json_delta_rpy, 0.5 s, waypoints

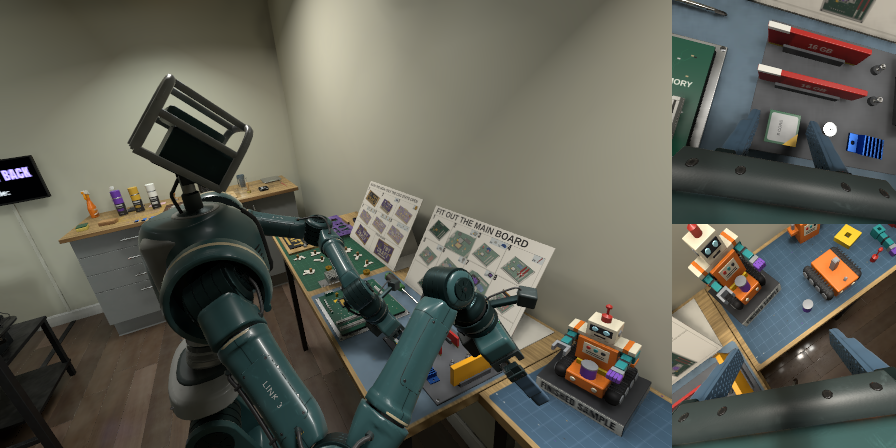R 497 -443 184, 52 -24 -82, -41 -91 1, 110. L 447 -133 30, 53 1 -85, 1 -100 0, 60. Base. Camera 110 -732 643, 29 89 -36, 92 -36 -13

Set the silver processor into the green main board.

{"right": {"position": {"x": -0.8, "y": 0.1, "z": -0.9}}, "left": {"position": {"x": -0.1, "y": -0.2, "z": -0.6}, "rotation": {"roll": 0.4, "pitch": -0.5, "yaw": 0.0}, "grip": 0.00}, "base": {"forward": -0.5, "left": 0.4, "turn_left": 0.0}}
